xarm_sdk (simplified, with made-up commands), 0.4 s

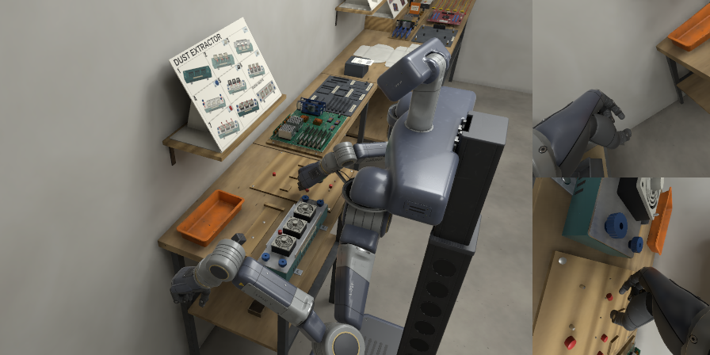R 397 -236 37, 35 -57 -74, 64 73 -26, 21, tips 15 22 124, 15 72 125, 6 44 74, -10 40 66, -21 39 59. L 419 465 153, -1 0 -100, -100 1 1, 11, tips 15 -29 125, 15 -65 126, 7 -44 74, -10 -40 66, -21 -39 60. Base. Camera -69 1030 1064, 36 -72 -59, -90 -45 -1
right.set_servo_cartesian([397.3, -236.1, 36.8, -160.7, 38.3, 150.9])
right.set_gripper_position(188)
right.move_thumb(14.7, 21.7, 124.1)
right.move_index(14.7, 72.1, 125.4)
right.move_middle(6.4, 43.7, 74.3)
right.move_ring(-9.9, 40.1, 65.8)
right.move_little(-21.0, 39.4, 59.3)
left.set_servo_cartesian([418.7, 464.8, 152.9, 179.6, 0.2, -90.5])
left.set_gripper_position(95)
left.move_thumb(15.5, -28.8, 124.6)
left.move_index(15.3, -65.3, 125.9)
left.move_middle(6.6, -43.6, 73.8)
left.move_ring(-10.0, -40.0, 66.1)
left.move_little(-21.4, -38.9, 59.5)
base.move(0.0, 0.0, 0.0)

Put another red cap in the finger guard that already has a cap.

right.set_servo_cartesian([397.8, -235.2, 31.7, -160.7, 38.2, 149.9])
right.set_gripper_position(128)
right.move_thumb(14.7, 26.7, 124.1)
right.move_index(14.7, 67.1, 125.4)
right.move_ring(-9.9, 40.1, 65.9)
right.move_little(-21.6, 39.5, 59.7)
left.set_servo_cartesian([418.2, 464.7, 153.1, 179.6, 0.2, -90.5])
left.set_gripper_position(90)
left.move_thumb(16.0, -28.9, 124.4)
left.move_index(15.2, -65.2, 125.8)
left.move_middle(6.5, -43.8, 74.0)
left.move_ring(-10.1, -39.9, 66.1)
left.move_little(-20.7, -39.1, 59.6)
base.move(0.0, 0.1, 0.0)
